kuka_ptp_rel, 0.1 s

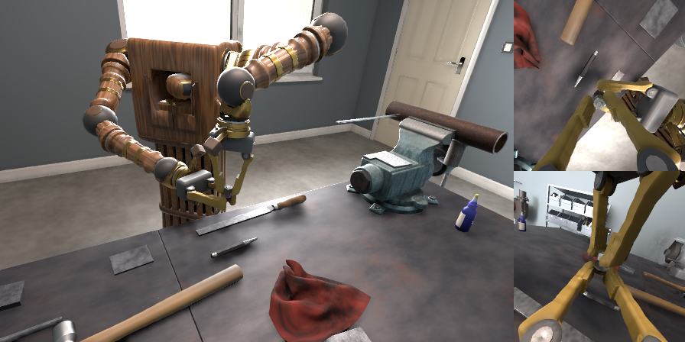R joints 62 -12 87 61 104 -16 -41, 485 324 99, 40 92 2, 92 -40 2, 15. L joints 131 50 39 100 -68 -65 -136, 485 330 136, 6 -3 -100, 16 -99 4, 17. Torso joints 345. Camera 1008 524 457, -87 -22 -45, -27 96 6

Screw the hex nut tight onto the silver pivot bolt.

R: GRIP(0.0)
L: PTP_REL {A1 -0.03, A2 -0.03, A3 -0.01, A4 -0.07, A5 0.01, A6 -0.03, A7 -0.24}
L: GRIP(26.6)
